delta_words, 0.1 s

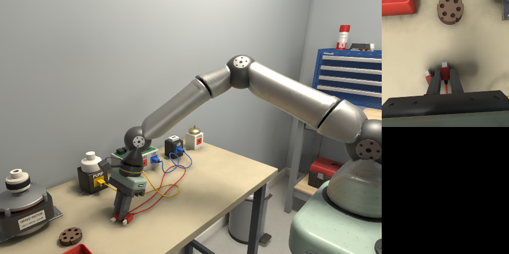R -196 492 643, -23 94 -26, -75 0 66, 18. Camera 507, 1 33 95, 100 -2 0

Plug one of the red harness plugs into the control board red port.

R down 3 tipaway 0 close 1
